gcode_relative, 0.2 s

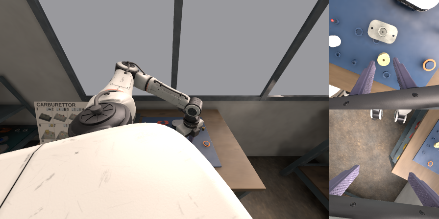R 441 5 423, 0 0 -100, 0 100 0, 128. L 329 372 67, 0 0 -100, 97 24 0, 47. Base. Head 70 38. Camera 100 81 587, 27 74 -61, 94 -34 0

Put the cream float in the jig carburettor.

T2 G91 G1 X-0.4 Y0.1 Z-2.6
